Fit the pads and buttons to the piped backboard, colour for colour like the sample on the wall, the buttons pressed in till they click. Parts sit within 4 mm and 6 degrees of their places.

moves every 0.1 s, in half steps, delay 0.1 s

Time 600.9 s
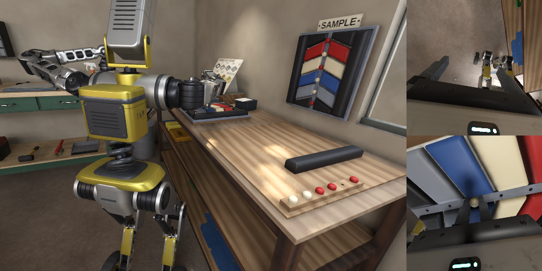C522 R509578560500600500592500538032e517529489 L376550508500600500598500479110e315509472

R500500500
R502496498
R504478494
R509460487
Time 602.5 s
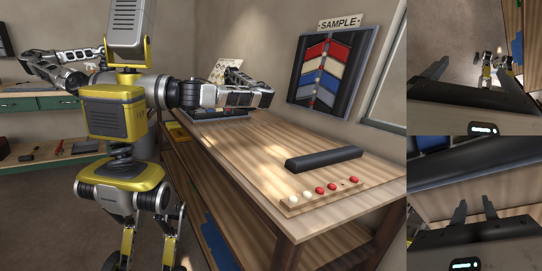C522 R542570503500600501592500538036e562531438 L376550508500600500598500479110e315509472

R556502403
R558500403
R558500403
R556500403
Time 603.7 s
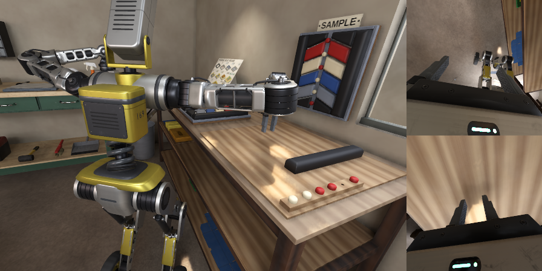C522 R577570442499600500592500539036e550519375 L376550508500600500598500479110e315509472

R556500403e461498452
R556500403
R558500403
R558500403
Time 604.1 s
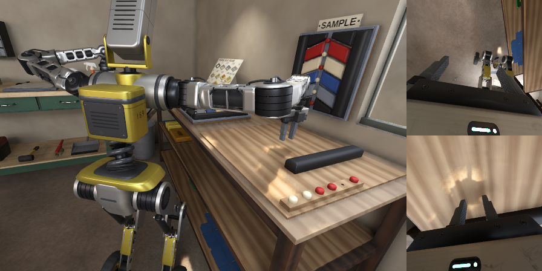C522 R591570418499600501592500538036e542518367 L376550508500600500598500479110e315509472

R556500403
R556500403e487504487
R556500405e492504494
R556500405e500504500
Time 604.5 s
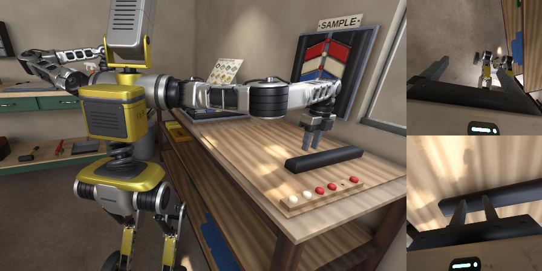C522 R603570397499600501592500538036e539519364 L376550508500600500598500479110e315509472

R556500403e508506506
R556500405
R551502413
R545504427
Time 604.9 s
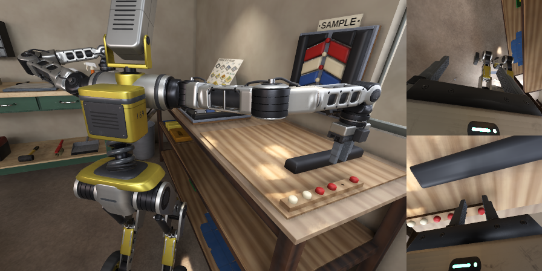C522 R613570380499600501592501538036e543519367 L376550508500600500598500479110e315509472

R533510450
R520516473
R509514489
R502508498
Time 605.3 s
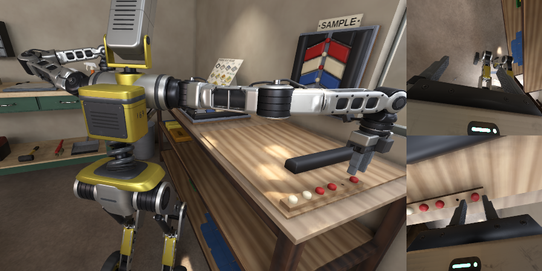C522 R618573372499600500592500539036e546521370 L376550508500600500598500479110e315509472

hold
hold
hold
R502514500
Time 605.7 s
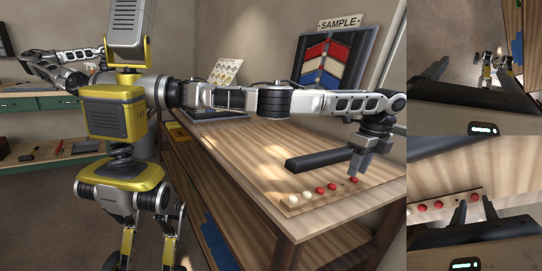C522 R618573372500600500592500539036e546521370 L376550508500600500598500479110e315509472

R502526502
R502528502
R500522500
R500514500
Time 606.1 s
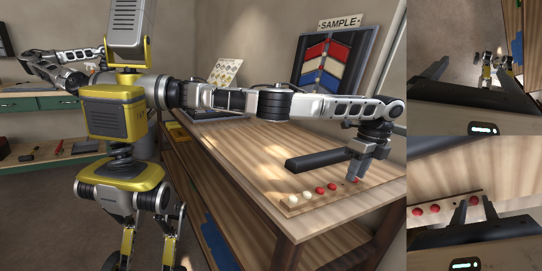C522 R618579372500600500592500539036e546523370 L376550508500600500598500479110e315509472

R500508500
hold
hold
hold
R500500500500500498464
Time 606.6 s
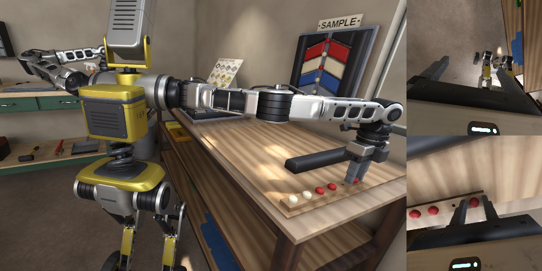C522 R618580372500600500592500539036e546523370 L376550508500600500598500479110e315509472

hold
R500500500500500500500
hold
R500490500
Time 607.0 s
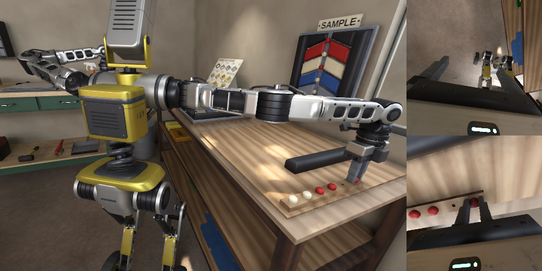C522 R618580372500600500592500539020e546523370 L376550508500600500598500479110e315509472

R500472500
R500452500
R500434500
R500430500e506478508
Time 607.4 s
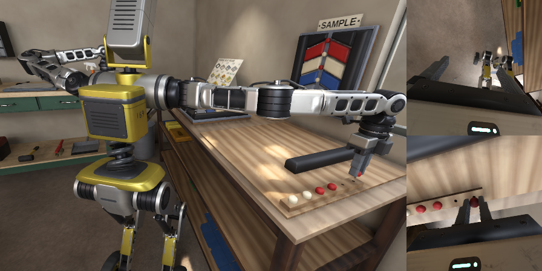C522 R618568372500600500592500538020e546519371 L376550508500600500598500479110e315509472

R500442500
R500464500
R500484500
hold
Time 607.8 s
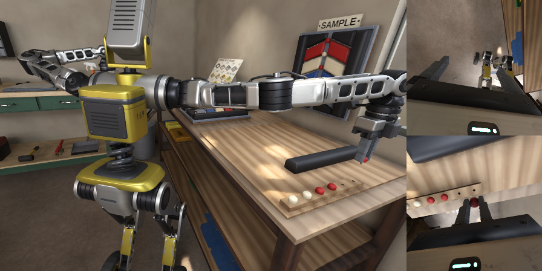C522 R618561372500600500592500539020e547516372 L376550508500600500598500479110e315509472

hold
B500500501
B500500507
B500500519
R500500502 B500500532
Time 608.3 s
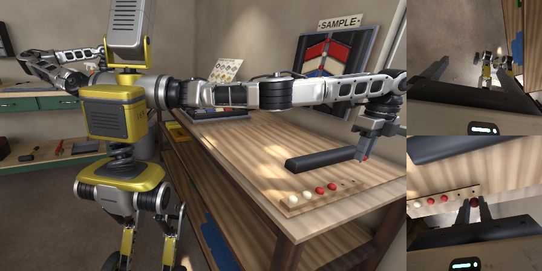C522 R620561379500600500591500542020e548516375 L373550505500600500599500483110e314509469

R500500504 L498500500 B500500545
B500500555
R500500502 B500500564
B500500570
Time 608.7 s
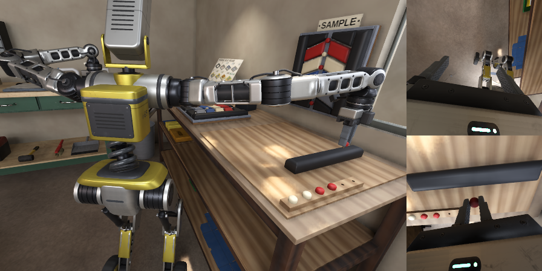C522 R624561413500600500582500557020e553516394 L359550494500600500600500500110e308509449

R500500502 L500500498 B500500574
B500500576
B500500574
B500500570
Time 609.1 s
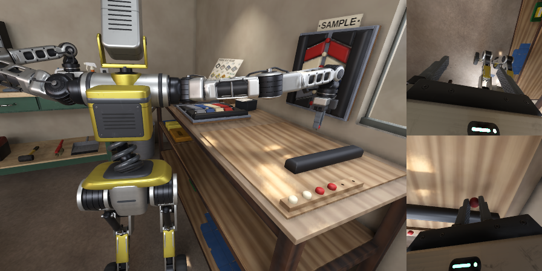C522 R620561456500600500567500574020e556516421 L344550475500600500597500523110e304510420

B500500564
B500500555
R500500498 B500500544
L500500502 B500500532
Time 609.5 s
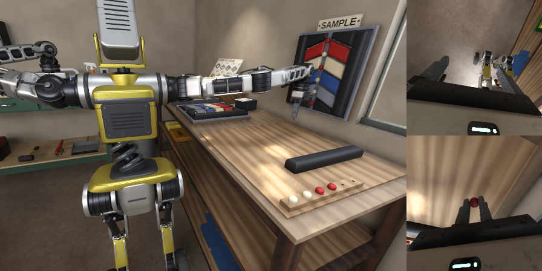C522 R612561484500600500555500584020e553516442 L336550460500600500593500538110e305510398

R502500498 B500500520
R502500498 B502500508
R502500496 B512500501
R500500498 B528500499
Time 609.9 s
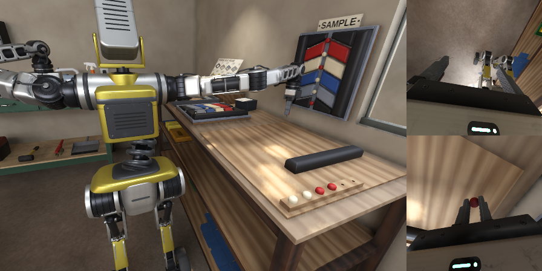C522 R610561489500600501553500585020e552516448 L335549459500600500592500540110e306509395

B542500499
B548500500
L500500502 B546500500
B536500500
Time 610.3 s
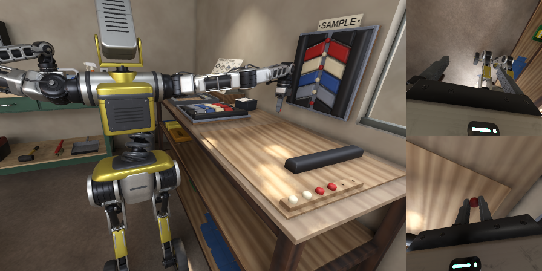C522 R601561509500600500553500585020e544516465 L326550480500600500592500540110e298509413

B519500500
hold
hold
hold
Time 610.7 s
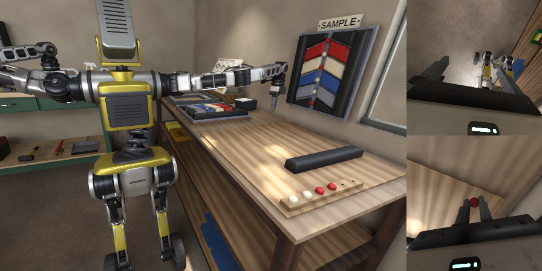C522 R601561511500600500553500585020e542516470 L325549482500600500592500540110e296509418

hold
hold
hold
R479502509500504500500
R457504519500508500500
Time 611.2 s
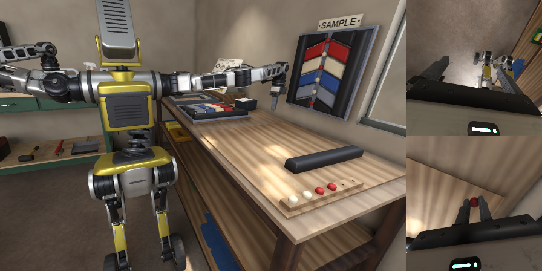C522 R599562512500600500554500584020e542516468 L325550482500600500592500540110e296509417

R434504532500514500500
R419506543500518500500
R413506553500520502500
R412508561500522502500e502504504
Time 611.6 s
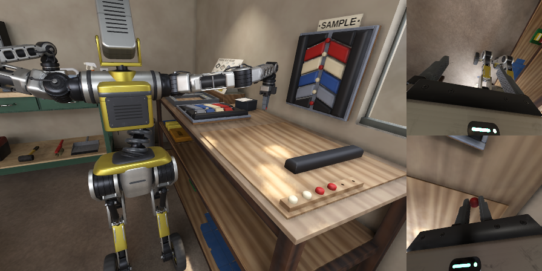C522 R585563519501600500562500578020e541515462 L325550482500600500592500540110e296509417

R416508569500524502500e505508520
R421508577502524500500
R429508584502522500500
R435508586500522502500
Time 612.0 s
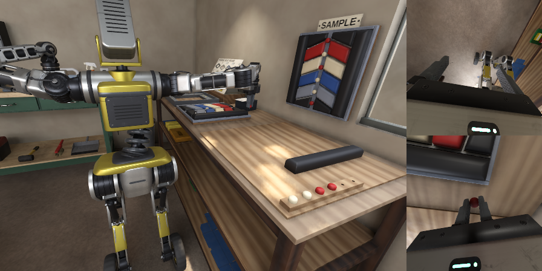C522 R567564535501600500575499566020e542516469 L325550482500600500592500540110e296509417

R442508593500524502500
R452510597500524500500e499518584
R460510602500522500500e492526592
R466508602500522500500e484528597
